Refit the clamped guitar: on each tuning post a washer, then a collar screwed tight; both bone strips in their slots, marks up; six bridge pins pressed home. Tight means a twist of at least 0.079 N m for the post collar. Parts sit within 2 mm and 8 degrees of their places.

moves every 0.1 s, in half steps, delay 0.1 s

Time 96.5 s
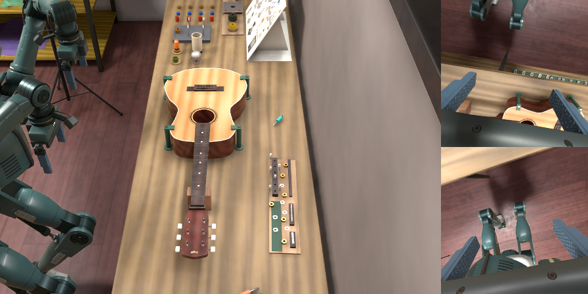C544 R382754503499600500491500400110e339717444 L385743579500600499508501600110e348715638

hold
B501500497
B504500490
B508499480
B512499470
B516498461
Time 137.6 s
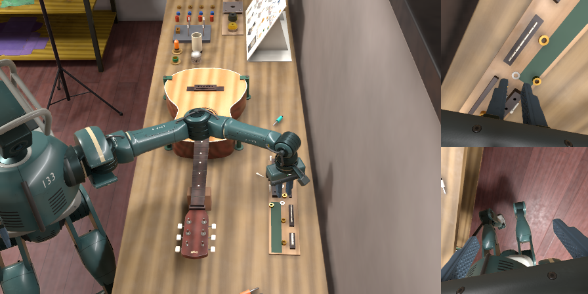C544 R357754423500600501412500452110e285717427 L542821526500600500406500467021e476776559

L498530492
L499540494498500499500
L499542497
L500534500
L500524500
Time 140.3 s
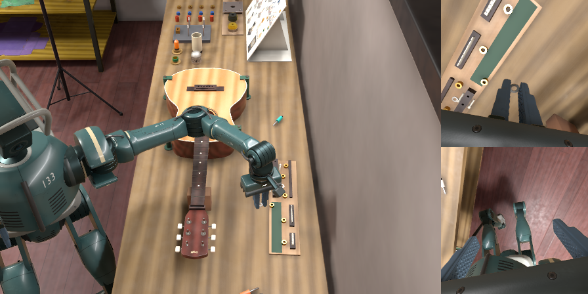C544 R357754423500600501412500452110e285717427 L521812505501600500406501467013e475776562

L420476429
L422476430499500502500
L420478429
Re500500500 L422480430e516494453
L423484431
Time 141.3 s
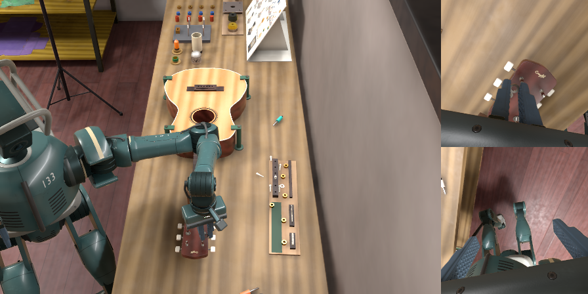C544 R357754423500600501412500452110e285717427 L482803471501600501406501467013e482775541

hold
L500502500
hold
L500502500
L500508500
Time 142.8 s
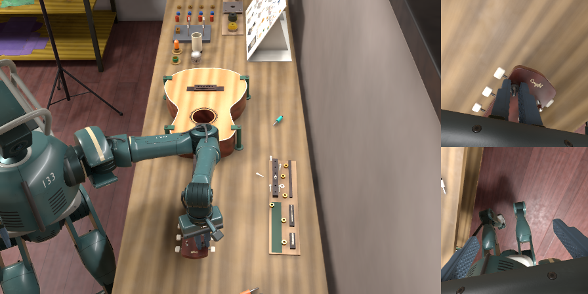C544 R357754423500600501412500452110e285717427 L480811470500600501406500467013e481777541

hold
hold
L499498502
L500482500
L502462504500498500500
L521454523500486500500
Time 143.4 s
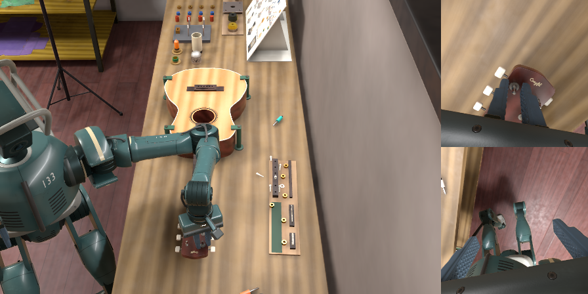C544 R357754423500600501412500452110e285717427 L481808470501600500406501467019e481777541

L542462549500472500500
L561482568500460500500
L565504576500456500500
L567516580500456500500
L567520580500458500500
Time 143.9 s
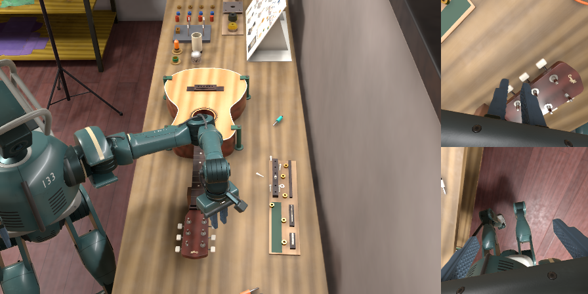C544 R357754423500600501412500452110e285717427 L492803483500600500418500443019e479775551

L569520581500456500500
L569522581501456498500
L568522578501458498500
L568522578501456498500
L568522578500456500500
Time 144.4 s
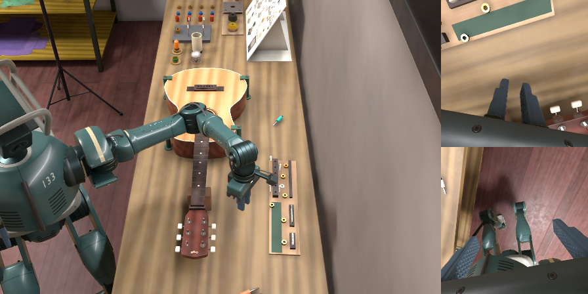C544 R357754423500600501412500452110e285717427 L512809506500600500450500414019e473775565

L567522580500458500500
L567522580501458498500e494502513
L567522580501456498500e498504506
L567520577501456498500e503506499
L565520576501458498500
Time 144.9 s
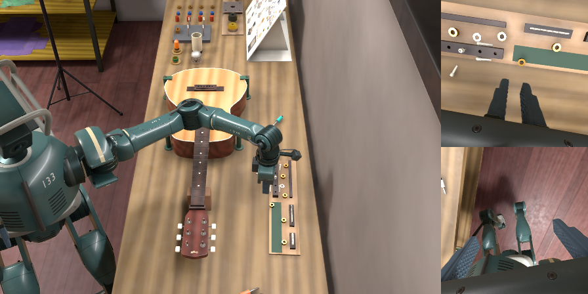C544 R357754423500600501412500452110e285717427 L530815527500600500488500401019e470775570

L561522571501462498500
L553522561500466500500
L538520541501474498500
L524518523501484498500
L511512509501492498500
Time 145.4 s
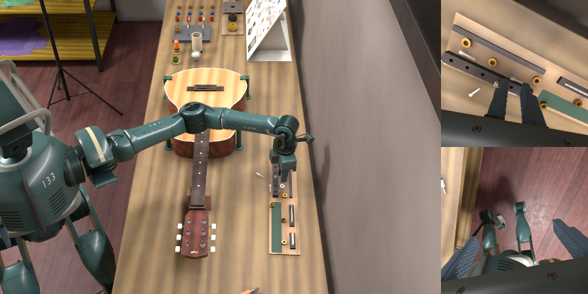C544 R357754423500600501412500452110e285717427 L543820543500600500519500402019e472775566

hold
hold
hold
L502514501498500499500
L501532503497500498500
L501542503
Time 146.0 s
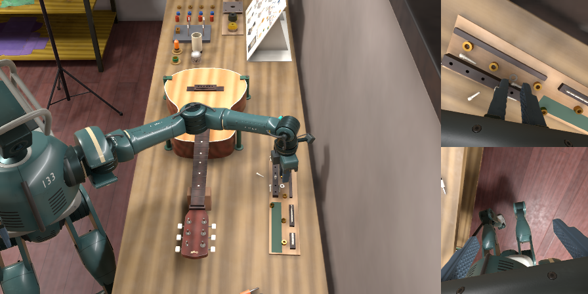C544 R357754423500600501412500452110e285717427 L544822543500600500521500402019e473776566

L500542500
L501532498
L500524500
L500518500498502499500
L500516500
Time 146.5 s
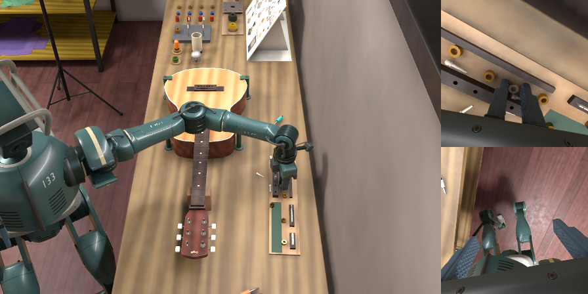C544 R357754423500600501412500452110e285717427 L544832544501600499521499402019e472776567

L500518500
L500518500501500503500
hold
hold
L500518500500500500491
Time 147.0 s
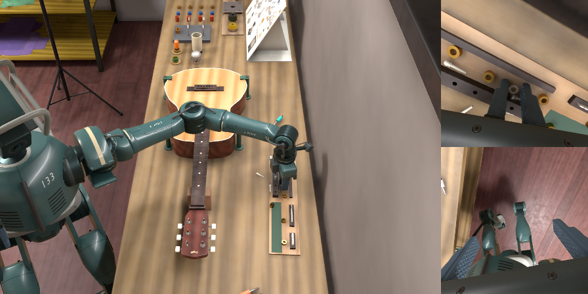C544 R357754423500600501412500452110e285717427 L544832544502600499520498402019e472776567

hold
hold
hold
hold
hold
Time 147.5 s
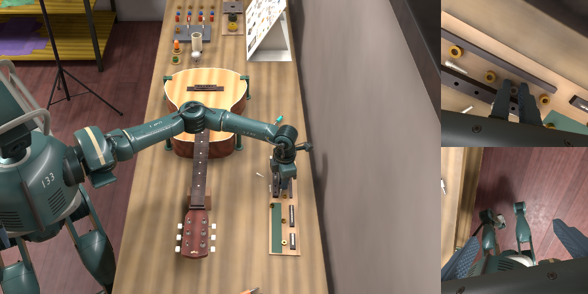C544 R357754423500600501412500452110e285717427 L544832544502600499521498402013e472776567

L500508500501500503500
L500500500502500504500
L502496501
L504492501
hold
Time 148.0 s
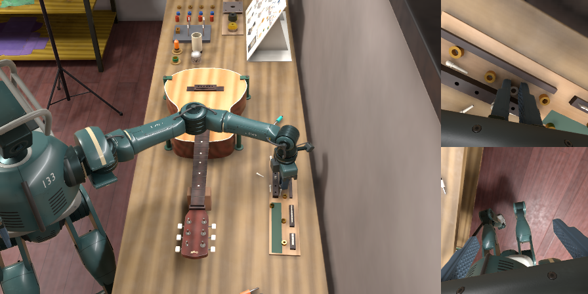C544 R357754423500600501412500452110e285717427 L544831544500600500521500402013e473776566

hold
hold
L500478500
L498454496
L479438477
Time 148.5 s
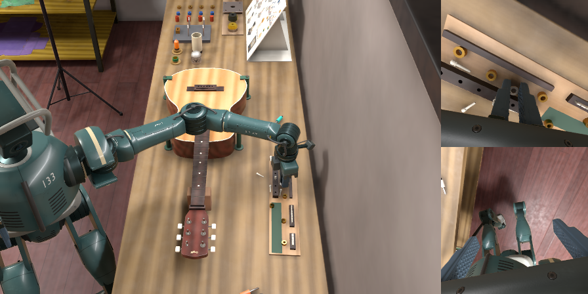C544 R357754423500600501412500452110e285717427 L545827544500600500521500402013e473776566

L457438455
L438450438
L426466427500500500500
L421474424e491502518
L418476420e495504508
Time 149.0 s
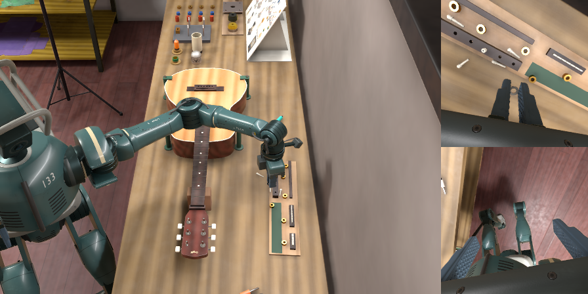C544 R357754423500600501412500452110e285717427 L530815530501600500520500402013e470774571

L421476420e502504497
L419476419
L419476419
L420476421
L418478420499500502500
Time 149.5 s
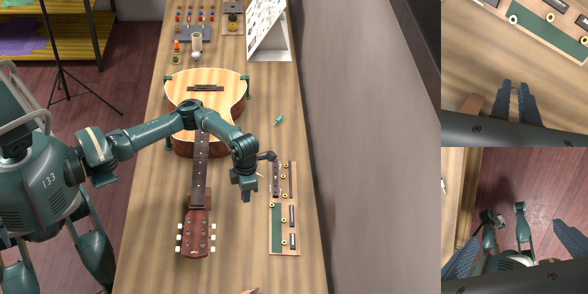C544 R357754423500600501412500452110e285717427 L509808509501600501520500402013e470775570

L419480419
L421484420
L419486419
L419490419
L420492421499500502500e523496432
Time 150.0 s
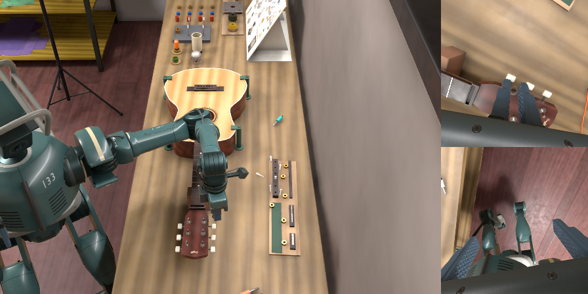C544 R357754423500600501412500452110e285717427 L488803488501600501520500402013e476775558

L424496426e518490433
L433500435e517496437
L452508452e510500452
L471512471
L487508487
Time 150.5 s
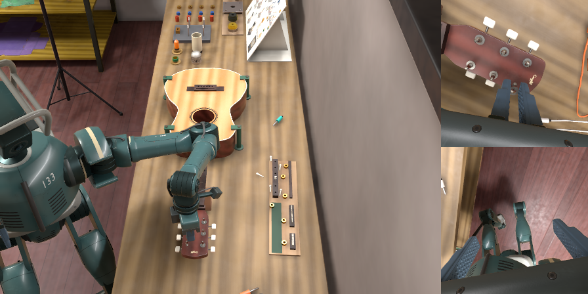C544 R357754423500600501412500452110e285717427 L471803472500600501520501402013e481775541

hold
hold
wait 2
L503508502
L504518505
L502524504
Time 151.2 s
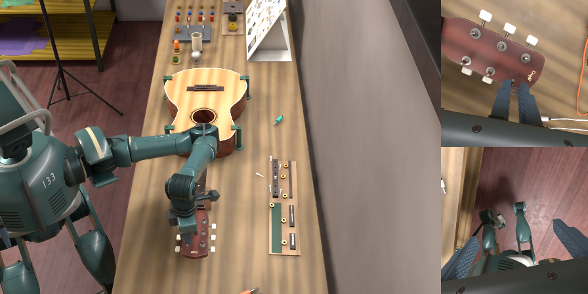C544 R357754423500600501412500452110e285717427 L470804471500600500520500402013e482775540

L502524501
L500522500
L500518500
L500512500
hold
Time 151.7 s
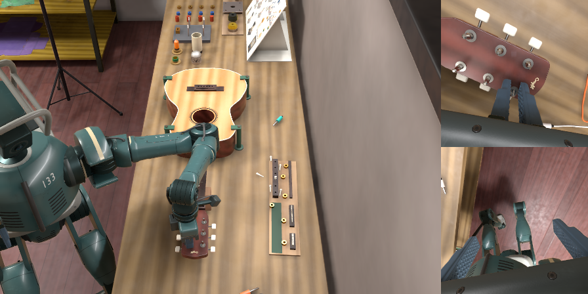C544 R357754423500600501412500452110e285717427 L471810471500600500520500402013e481776542

hold
L500500500
L500500500500500500510
L500500500500500500508
hold
hold
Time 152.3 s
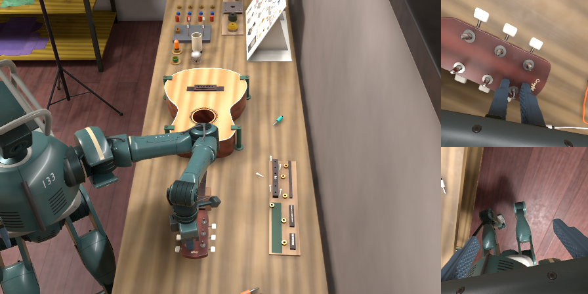C544 R357754423500600501412500452110e285717427 L471811471500600500520500402021e481776542

L500498500
L500482500
L504464501
L530456505
L557460511
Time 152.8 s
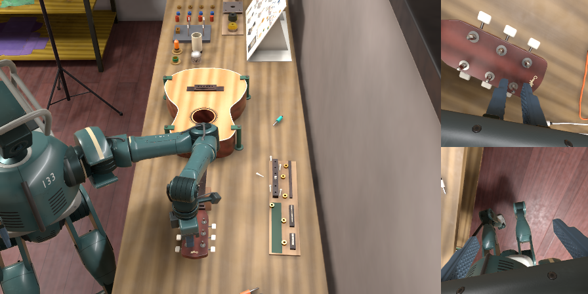C544 R357754423500600501412500452110e285717427 L472806471500600500520500402021e481776541

L583480516
L595502519
L598518521
L599526520
L599530520
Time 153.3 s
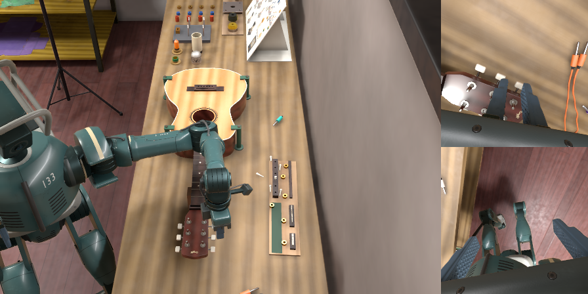C544 R357754423500600501412500452110e285717427 L494804476499600500520500402021e481775544

L599532520
L597534520
L598536518
L596538517
L595538519
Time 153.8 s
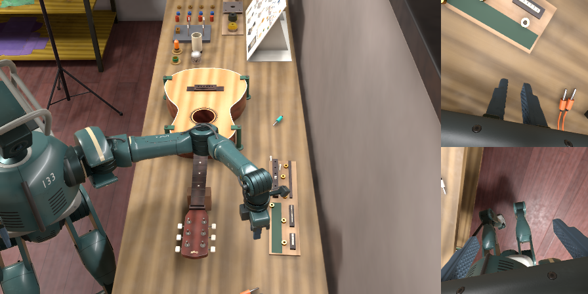C544 R357754423500600501412500452110e285717427 L520812481499600500520500402021e481777542

L584536517
L572534514
L551530507501502498500
L531524504
L513514502
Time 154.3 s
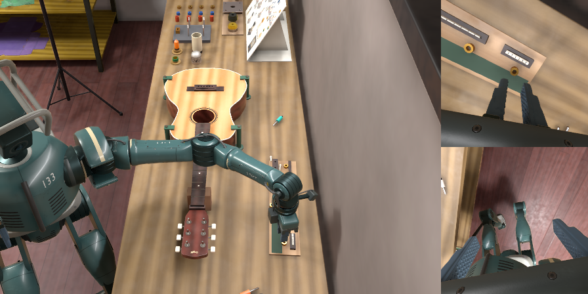C544 R357754423500600501412500452110e285717427 L539821485499600500520500402021e482778533

hold
hold
hold
L502510501500510500500
L504522505500522500500
L501532506500520500500e501500510
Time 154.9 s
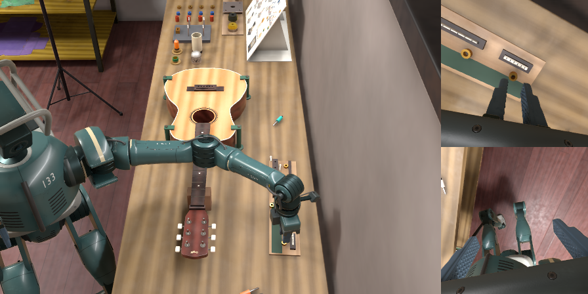C544 R357754423500600501412500452110e285717427 L540822485500600500517500401021e483779532

L501536503500512500500e501500506
L500530500e499508502
L498522499
L498512499
hold
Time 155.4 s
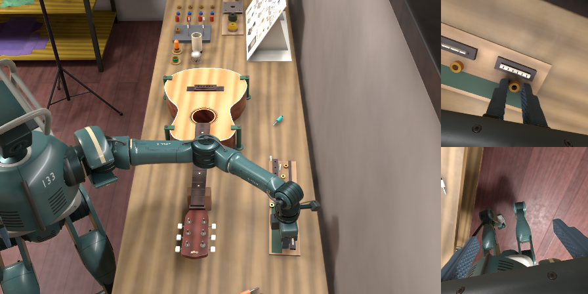C544 R357754423500600501412500452110e285717427 L540830485500600500507500400021e482780533

hold
hold
L500498500500500500487
hold
hold
hold
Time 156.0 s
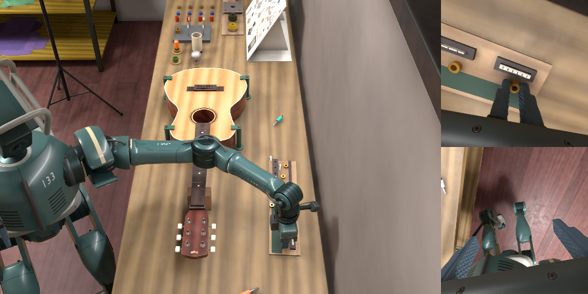C544 R357754423500600501412500452110e284717427 L540830485500600500507500400014e482781533

hold
hold
L500482500
L497460501500498500500
L483436501500486500500
L460426503500470500500
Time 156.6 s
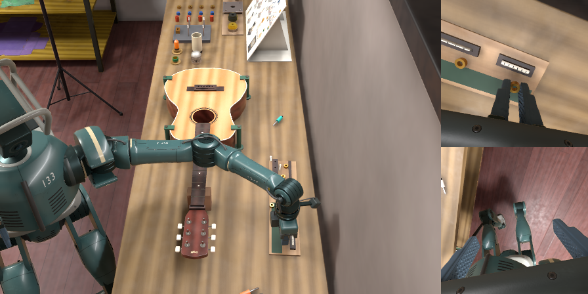C544 R357754423500600501412500452110e285717427 L539825486500600500509500400014e482779533

L432436506500456500500
L412452507500450500500
L401460509500446500500
L398464510499444502500
L398466510499444502500
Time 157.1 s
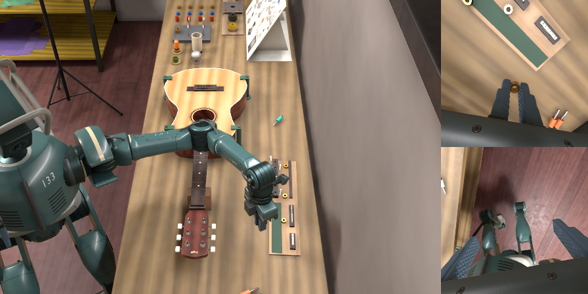C544 R357754423500600501412500452110e285717427 L522811487501600500544500410014e480776547

L399468508499446502500
L396472509499444502500
L398476510499446502500
L406482508501450503500
L417488506501456503500
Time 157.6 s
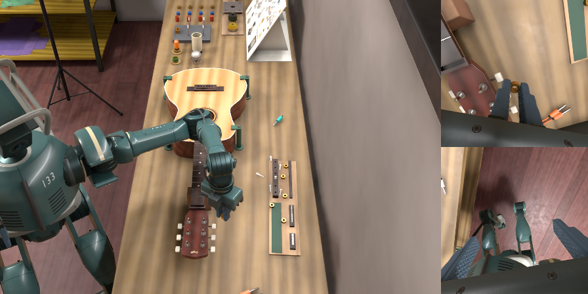C544 R357754423500600501412500452110e285717427 L492803490501600500584499447014e477775558

L438498503499468502500
L460506503499480502500
L483506501501490503500
hold
L500500500
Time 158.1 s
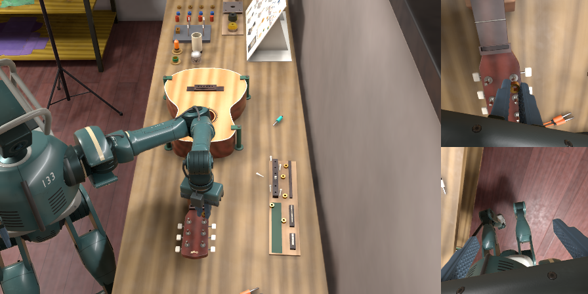C544 R357754423500600501412500452110e285717427 L481803491500600500594500466014e475775560

hold
L500502500
L500508500
L499516502
L498522503
L499522502
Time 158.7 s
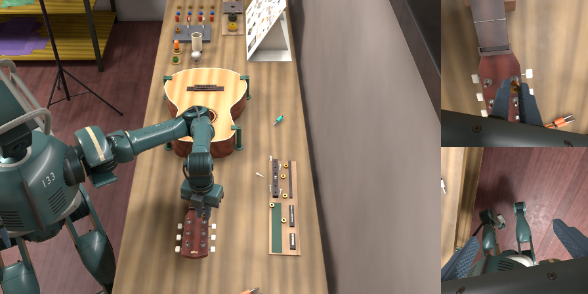C544 R357754423500600501412500452110e284717427 L481804491500600500594500466014e475775561

L500522500
L500518500
L500510500498500499500
hold
hold
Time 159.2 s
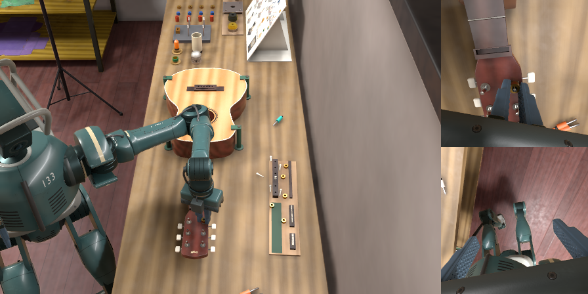C544 R357754423500600501412500452110e284717427 L480809491500600500594500466013e474775563

L501500503500546500500
L501502503500592500500
L501502503502612501500
L501502503503614499500
L501502503501614498500
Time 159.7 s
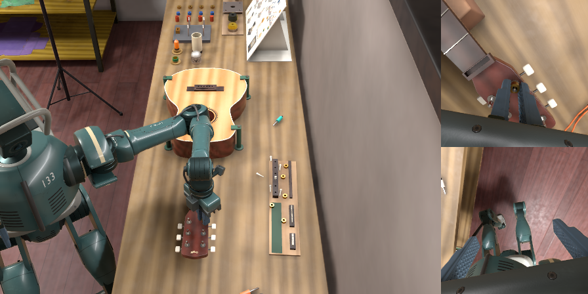C544 R357754423500600501412500452110e284717427 L480809491500600500564500423013e474775563

L501502503502616501500
L501502503503616499500
L502502501503610499500
L502502501502582501500
L502502501502556501500
